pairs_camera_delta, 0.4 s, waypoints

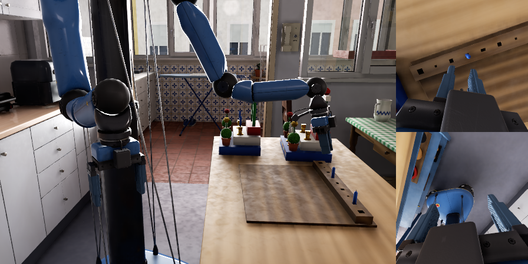R -180 140 719, 0 96 27, -83 15 -54, 94. L 463 61 1123, 23 97 12, -55 23 -80, 28. Base. Camera 495, 0 -96 -27

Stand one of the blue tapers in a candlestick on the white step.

R: position x=+0 y=+0 z=+0 | L: position x=+12 y=+43 z=-14 rotation rx=+0.4 ry=-0.6 rz=+0.4 | base forward=+0 left=+0 turn_left=+0.0
